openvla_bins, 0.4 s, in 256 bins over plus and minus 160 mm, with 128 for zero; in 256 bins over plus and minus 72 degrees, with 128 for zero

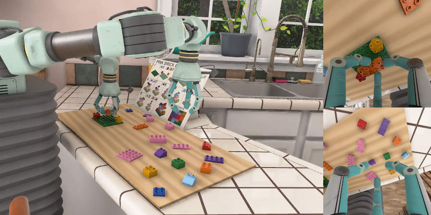R 75 0 892, -5 96 29, -30 26 -92, 44, tips 0 -30 146, 26 15 146, -26 15 146. L -233 29 1233, -6 95 29, 59 27 -76, 32, tips 0 22 131, 22 -11 132, -22 -11 132. Base. Camera 442, 5 -96 -28

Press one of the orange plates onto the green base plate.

128 128 128 128 128 128 79 128 128 128 128 128 128 128 128 128 128 129 128 128 128 128 30 128 128 128 132 129 130 123 128 130 128 128 128
